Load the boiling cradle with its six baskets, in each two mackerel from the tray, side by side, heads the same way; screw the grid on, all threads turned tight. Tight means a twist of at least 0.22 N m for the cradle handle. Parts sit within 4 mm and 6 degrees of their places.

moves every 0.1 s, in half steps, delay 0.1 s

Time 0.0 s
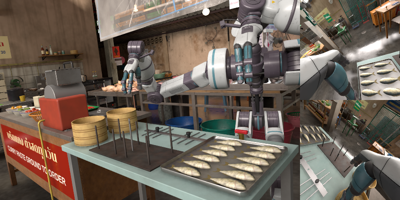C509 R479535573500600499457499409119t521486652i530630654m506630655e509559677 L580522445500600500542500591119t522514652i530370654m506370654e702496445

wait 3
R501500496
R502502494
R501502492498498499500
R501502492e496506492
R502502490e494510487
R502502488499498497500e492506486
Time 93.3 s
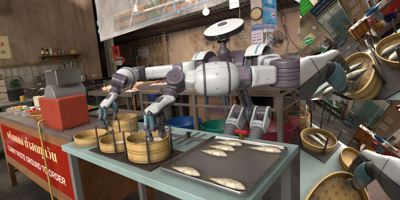C509 R439579581500600500429500430018t522539654i530577654m506577654e480522713 L503577485493599484571516569018t522468653i523416655m509444579e641528496

Lt500501500i500499500m500500501
Lt500502500i500498500m500501507
Lm500502509
Lm500501509
Lm500500503
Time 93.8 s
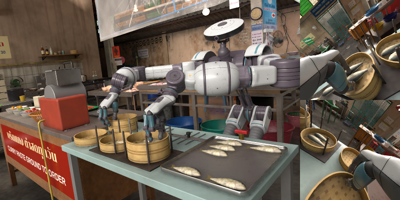C509 R439579581500600500429500430018t522539654i530577654m506577654e480522713 L503577485493599484571516569019t522470653i523414655m509446585e641528496

L500498500m500500503
L500492500m500500503
L500480500
L500466500m500499502
L500456500e497474500
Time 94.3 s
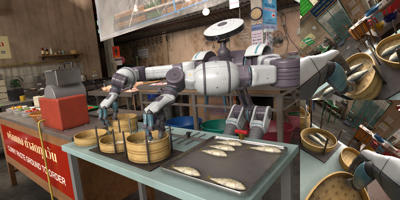C509 R439579581500600500429500430018t522539654i530577654m506577654e480522713 L503575485493599484571516569020t522470653i523413655m509446591e641528496

L500460500
L500470500
L500486500
hold
hold
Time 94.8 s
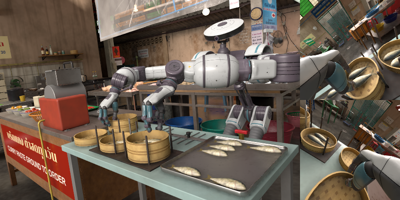C509 R439579581500600500429500430018t522539654i530577654m506577654e480522713 L503567485493599484571516569020t522470653i523413655m509446592e641523496

hold
L497488503t499497500i500504500
L491474508502500499500t499496500i500505500
L473454524503500497500t499496500i500505500
L456444544504500499500t500496500i501505500e447468518
L437444562506500498500t500496500e431464526
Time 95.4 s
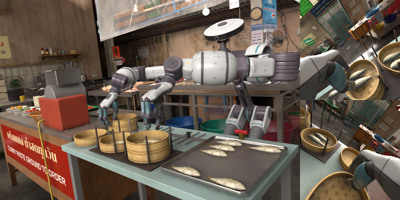C509 R439579581500600500429500430018t522539654i530577654m506577654e480522713 L502564486494599485571515569015t521467653i523417655m509446592e638521497

L428454572506500498500t501500500e416472533
L421472578507500496500t500496499i500506499m500500499e406478541
L417486579506500498500t500499500i500501500m500500501e407486545
L417500579506500498500t500497499i500503499m499500500e408492549
L420518579506500498500t500500501i500497500m500500501e413504551
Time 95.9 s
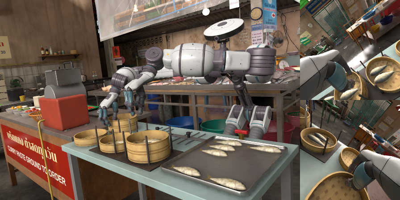C509 R439579581500600500429500430018t522539654i530577654m506577654e480522713 L483552504496600491571509569007t521462653i524424654m509446592e617514505

L424536575507498499500e420516550
L428552570507498499500e427526550
L437572562506500498500e437536546
L447582552504500499500e448540540
L464578535504500499500e464540529
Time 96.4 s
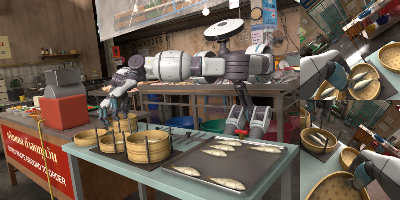C509 R439579581500600500429500430018t522539654i530577654m506577654e480523713 L464562523499600498571503570008t521462654i524421654m509446593e597519518

L480566519e484536516
L491542508503500500500e495524507
L497526503e501514502
R500500500 L498510501501500502500
L498506501
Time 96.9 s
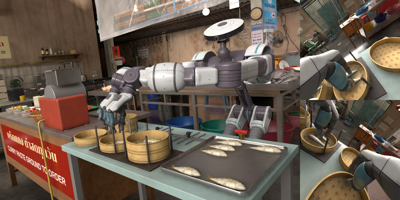C509 R439579581500600500429500430018t522539654i530577654m506577654e480522713 L459576529500600500571500571008t521462654i524421654m509446593e591526523

hold
hold
hold
L502508499
L502520499
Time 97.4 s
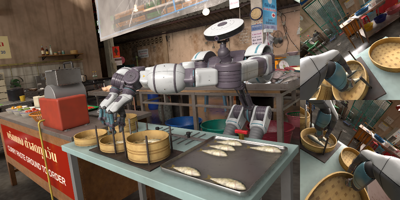C509 R439579581500600500429500430018t522539654i530577654m506577654e480522713 L458578529499600501571500570008t521462654i524421654m509446593e592527523

L502538499
L502548499
L502548499
L500536500
L500524500500498500500
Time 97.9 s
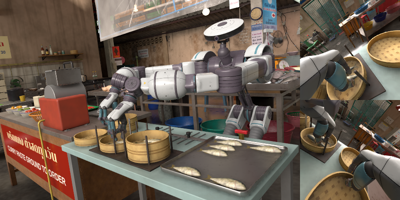C509 R439579581500600500429500430018t522539654i530577654m506577654e480522713 L459586529499600501571500570008t521462654i524421654m509446593e592532523

L500518500e498502501
L500510500
hold
hold
L499504498t500501500
L499500498i499500501
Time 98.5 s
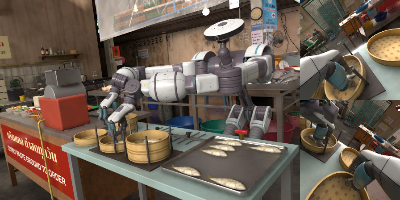C509 R439579581500600500429500430018t522539654i530577654m506577654e480523713 L459589529499600501570500571008t521462653i524421654m509446593e592533523

L495500497
L493498495t500500499
L492500494
L493500495
hold
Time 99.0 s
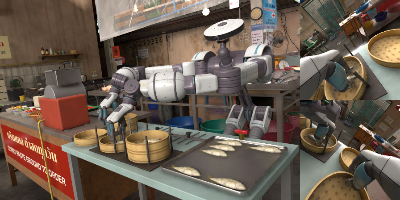C509 R439579581500600500429500430018t522539654i530577654m506577654e480523713 L458589528499600501570500571008t521462653i523422655m509446593e591533524

L499498498t500500501
L501490502i500500499
L504478505
L504458505
L501446502
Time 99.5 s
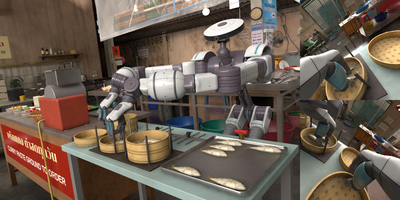C509 R439579581500600500429500430018t522539654i530577654m506577654e480523713 L457587528499600501570500571008t521463654i523422655m509446593e591532524

L500452500
L500472500e500480500
L500488500
hold
hold
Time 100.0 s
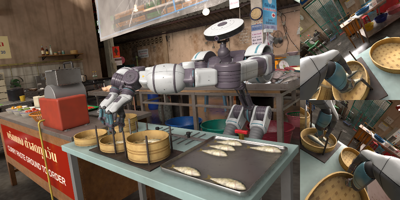C509 R439579581500600500429500430018t522539654i530577654m506577654e480522713 L458578528499600501570500571008t521463654i523422654m509446593e591527523

hold
L501508502
L503518503
L504536507
L505546509
L506546511
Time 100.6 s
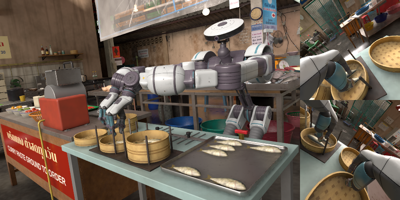C509 R439579581500600500429500430018t522539654i530577654m506577654e480522713 L458581528499600501570500571008t521462654i523422654m509446593e591529523

L505534506
L503524503e502506499
L500518500
L499508498
L500506500i500499501
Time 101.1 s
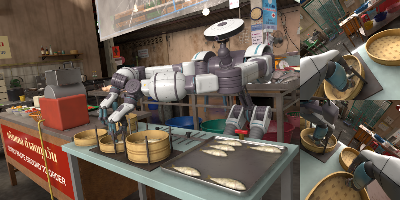C509 R439579581500600500429500430018t522539654i530577654m506577654e480523713 L459589530499600501570500571008t521463654i523422654m509446593e592532523

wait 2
Lt500500499
L499504498
L497502497
L496500495
L493500495i499498500
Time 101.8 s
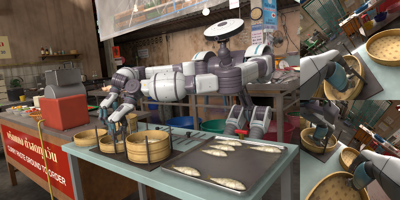C509 R439579581500600500429500430018t522539654i530577654m506577654e480522713 L459589530499600501570500571008t521462653i524422655m509446593e592533523

L493500495t500500501
L493500495
L493500495
L493500495
L495500497i500501500
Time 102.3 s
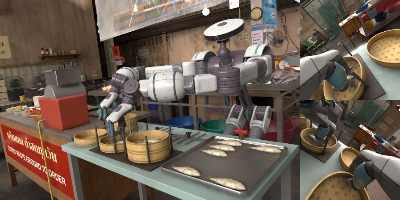C509 R439579581500600500429500430018t522539654i530577654m506577654e480522713 L457589528499600501570500571009t521462654i523421655m509446593e590533524

hold
L501496502
L505490503
L505476503
L501460502
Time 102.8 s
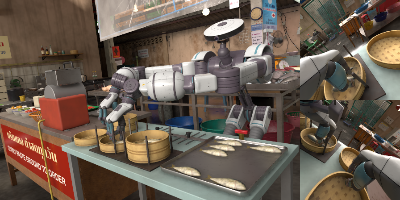C509 R439579581500600500429500430018t522539654i530577654m506577654e480522713 L457588528499600501570500571008t521462654i523422655m509446593e590532524

L500452500
L500456500e497472500
L500468500
L500482500
L500492500
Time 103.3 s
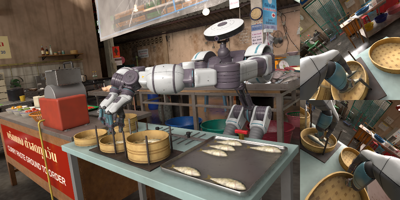C509 R439579581500600500429500430018t522539654i530577654m506577654e480522713 L457578528499600501570500571008t521462654i523422655m509446593e590527524

hold
L500496500
hold
hold
hold
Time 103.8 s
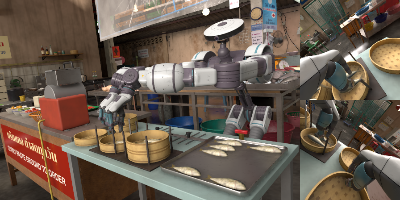C509 R439579581500600500429500430018t522539654i530577654m506577654e480522713 L457577529499600501570500571008t521462654i523422655m509446593e590526524

Rt500503500m500498500 Lt500501500i500499500
Rt500506500i500497501m500495500 Lt500504500i499496500
Rt500506500m500495500 Lt500508500i499492500
Rt500506500i500495500m500495500
Rt499506500i500493500m500495500
Rt499505500i500494500m500495500
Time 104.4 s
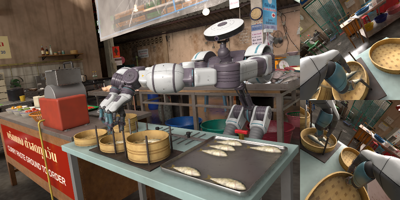C509 R439579581500600500429500430005t522546654i530572655m506571655e480522713 L457577529499600501570500571019t521470654i522414655m509446593e590526524

Rt500500499i500493500m500499500
Rt501509497i500495498m500497498
Rt502523491i500487494m500493496
Rt504535484i499480489m501489494
Rt505537483i499478489m501488494 L500498500
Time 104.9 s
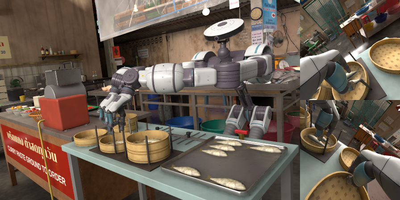C509 R439579581500600500429500430000t522549653i530567655m506569654e480522713 L457577529499600501570500571020t521470654i522414655m509446593e590526524

L502488499
R500498500t506535483i503477489 L507474496
R500488500t506532485i503478490m501490495 L518450490500502500500
R500474497t505526489i504482492m501492496 L530432483e525464477
R501450486t503525490i499484493 L550426469e545460463
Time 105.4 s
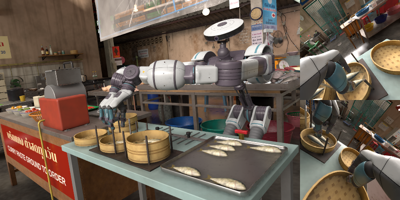C509 R439578581500600500429500430000t523550653i534567654m506569654e480522713 L459570527499600500571500570020t521470654i522414655m509446593e592524523

R501430470i494486494 L568432460e562464452
R503424443t502527488i496484493m500489495 L583446450e574476445
R503434422t503528487i498483492 L589458448e585484443
R505446405t503529487i499482492e489472408 L592472445e589492445
R503458399i499481492e493474403 L594484444503502497500e590498449
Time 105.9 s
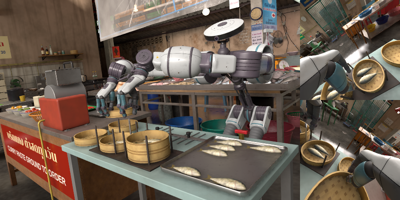C509 R439562568500600500429500430000t522550653i530567654m506569654e478517703 L478555517499600500571501570020t521470654i522414655m509446593e608517511

R503468397t503531486i498480491m501489495e497478399 L595492443e597504451
R505476395t503532486e499484395 L596498444e597506457
R506484391498500501500t504535483i501477489m501488494e503488394 L596508444e598510461
R505488390 L595510443e599512466
R505494392 L595516443e600514470
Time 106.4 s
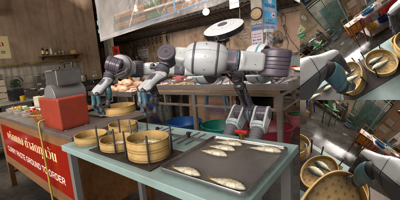C509 R440555542501600500429500430000t522550653i529568654m506568654e478512677 L502555502499600501572500570020t521470654i522414655m509446593e632517499

R505494392 L594520444500502500500e601512474
R504498391 L593524447
R505502392 L593528447
R504504404 L592532445
R503506422 L591536446e597518493
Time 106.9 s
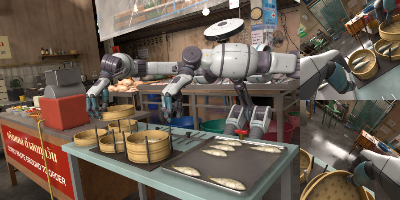C509 R442554514501600500429500430000t522550653i530568654m506568654e483511648 L526560488499600500572501569020t521470654i522414655m509446593e658522492

R499504449 L589540448e596514497
R500504472 L589542450e594516501
R498502488 L587546452e592520505
R499502493 L583548453500502500500e584522508
L571552457e574516509
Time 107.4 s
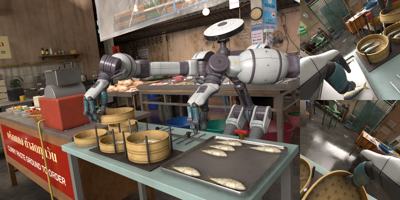C509 R442555504500600500429500430000t522550653i530567654m506568654e489512635 L548571475499600500572501569020t521470654i522414655m509446593e682526492

L559548465
L536536478
L518522490
L506514498
L502510499
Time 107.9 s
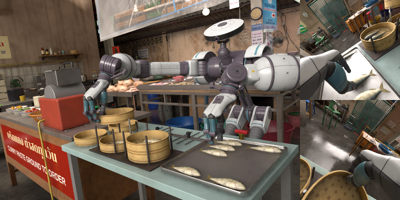C509 R442555504500600499429499430000t522550653i530567654m506568654e489512634 L559580469499600501573501568020t521470654i522414655m509446593e695530494

hold
hold
hold
R500504503 L501508502
R498508504503500500500 L501518502
R497514505504500502500 L501534502
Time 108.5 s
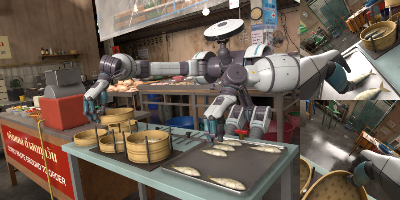C509 R442555504500600499429499430000t522550653i530567654m506568654e489512634 L559581469499600500573501568020t521470654i522414655m509446593e695531494

R495514504 L500540503
R497518503e499500506 L500542503
R498522501 L500534500
R501530502 L500524500
R501542502 L501518502
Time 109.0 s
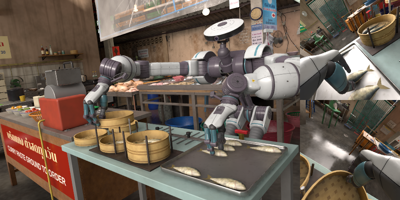C509 R441559505499600501429500430000t522550653i530567654m506568654e488513635 L559590469499600500573501568020t521470654i522414655m509446593e695534494

R500556500 L500510500
R500568500
R499564498
R500546497e500516500
R500528497 Li500499500
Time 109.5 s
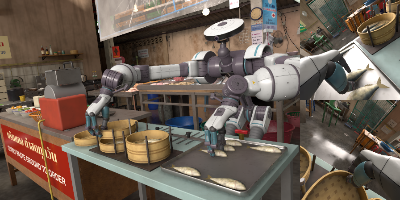C509 R441573506499600501429500430000t522550653i530567654m506568654e488520635 L559592469499600501573501568020t521471653i522414655m509446593e695535494

R502516499
R500512500 Lt501501499
Rt502535483
hold
Li500499500
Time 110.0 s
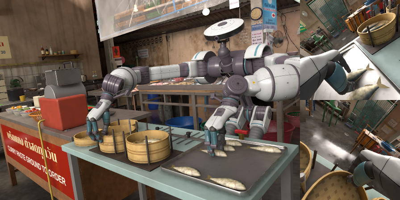C509 R441578505499600501429500430000t522550653i530567654m506568654e488522635 L559592469499600500573501568021t521471653i522414655m509446593e695535494

R500502500
Lt500499500i500502499m500500499
Lt500494500i501507499m500500497
Lt501489499i502512498m500501496
Lt501485497i502514497m500500496
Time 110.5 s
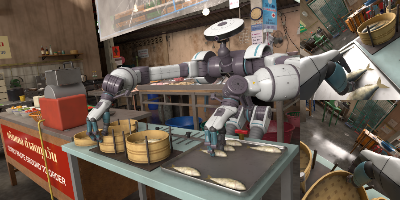C509 R441578505499600501429500430000t522550653i530567654m506568654e488522636 L559592469498600500573501568020t521471653i523416654m509445592e695535494

R499502498 Lt501489498i501509498m500500496
Lt501491499i501506499m500500496
Lt501494499i500503499m500500496
R500502497 Lt501496500i500502500m500500496
Lt501498500i500501500m500500497
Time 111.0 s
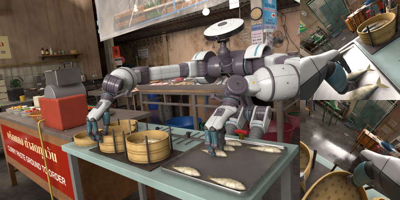C509 R441578505499600501429500430000t522550653i530567654m506568654e488522635 L559592469499600501573500568017t521469653i523418654m509446585e695534494

Li500500501m500500499
R499502498t501518493i499488495m500494497 Lt501495499i500503499m500500502
Rt499500500i500499500m500499500 Lt501491498i501507498m500500501
Rt500499500i500501500m500501500 Lt501489498i501509498m500499498
Li501510498
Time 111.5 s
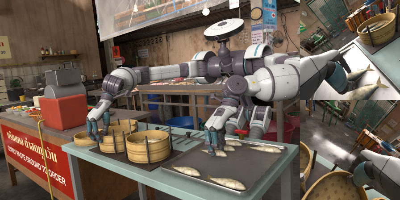C509 R441578505499600501429500430000t522548653i530568654m506568654e488522635 L559592469499600501573500568017t521469653i523417654m509446584e695535494

Rt500500499i500501500m500501500 Lt501489498m500499497
Rm500501500 Lm500499497
Rt500496500i500505500m500505500 Lt501488498
Rt500491500i500509499m500508500
Ri500507500
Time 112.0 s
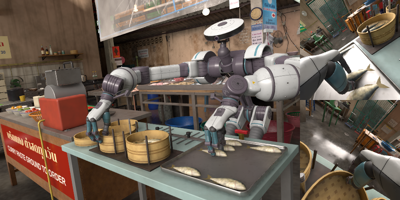C509 R441578505499600501429500430005t522546653i530571655m506571654e488522635 L559592469499600501573500568017t521469653i523418654m509444579e695535494

Rt499496500i500503500m500503500
hold
hold
R499496498
R499484498
R499468498 L499502498
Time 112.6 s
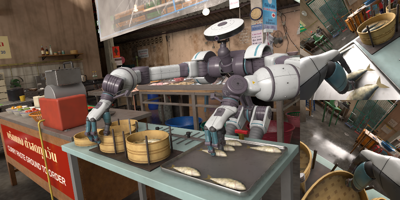C509 R441578505499600501429500430018t521539653i530577654m506578654e488522635 L559592469499600501573500568017t521469653i523418654m509444579e695534494

R498452501 L499490498
R489438509e498466507 L499472498
R472426523 L497452503
R452434542 L485436510e483476496
R433454557 L463422518e462470492
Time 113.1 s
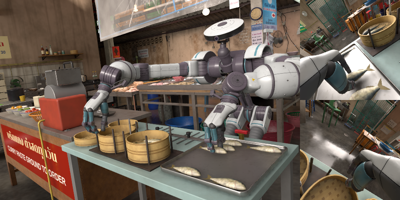C509 R439565507499600501429500430018t521539653i530577654m506578654e487516637 L559587469499600501573500569016t521468653i523418654m509444579e695533494

R422486566 L441418525497498500500e444468489
R418510567499500498500 L424428531e426472488
R421526568 L417438534
R422534566 L411440537
R428546564e489524540 L409446541497500500500
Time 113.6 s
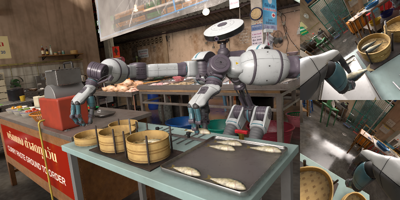C509 R420561523499600501429500430018t521539653i530577654m506578654e483516647 L544569476499600500572501569016t521468653i523418654m509444579e680526492

R430554560e491524533 L406452541
R436554555497500500500e490526529 L406456541
R446552547 L405460542498500501500
R460538533 L403462543e402474516
R475526520 L403464543497500503500e403474520
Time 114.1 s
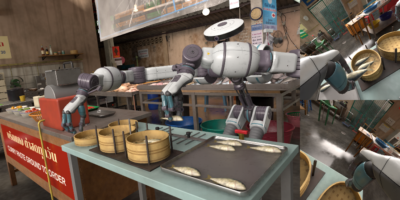C509 R404574538500600499429500429018t521539653i530577654m506578654e481523655 L521557486499600498572502569016t521468653i523418654m509444579e655521493

R489514509 L403468543e399476526
R495508504 L403472543496498501500e399478531
L401478543e398482537
L399482544e404484540
L397490545e400488546
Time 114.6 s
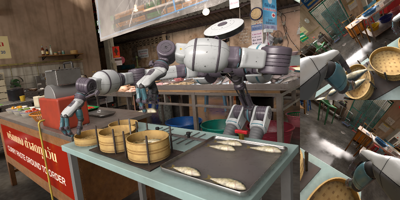C509 R400578541500600499429499429018t521539653i530577654m506578654e481525656 L496549497499600496572503570016t521468653i523418654m509444579e629515500

L397498545497500503500e406494549
L399508544e407500553
L403522543497500503500e409506556
L414546537497500503500e421518552
L429570530e439532542
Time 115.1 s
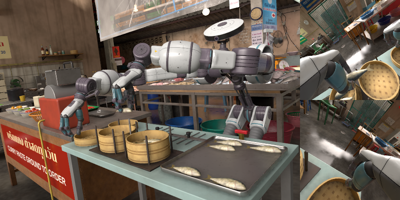C509 R400578541500600499429499430018t521539653i530577654m506578654e480525656 L470549508498600496572504570016t521468653i523418654m509444579e604513513

L451580519497500503500e459538529
L474572509e480536514
L490554503
L499534498498500501500
L500516500
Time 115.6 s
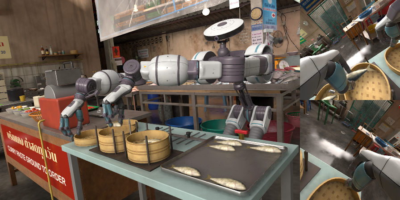C509 R400578541500600499429499429018t521539653i530577654m506578654e480525656 L459566513498600494571506570016t521468653i523418654m509444579e595521520

L500508500
hold
hold
Lt502489498i501510498
hold
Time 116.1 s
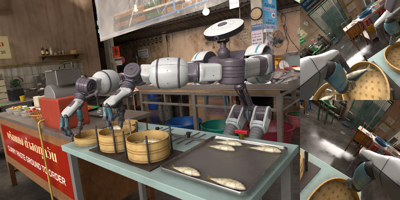C509 R400578541500600499429499430018t521539653i530577654m506578654e480525656 L459568513497600494571506570016t521468653i523418654m509444579e595522520

hold
hold
hold
R501500502
hold
hold
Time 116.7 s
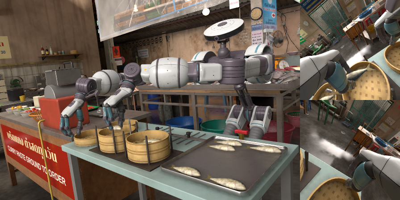C509 R400578541500600499429499429018t521539653i530577654m506578654e480525656 L459568513497600494571506570016t522467653i523418655m509444579e595522520

hold
L500510500500498500500
L499522498
L500538497500498500500
L499546496
L500540497
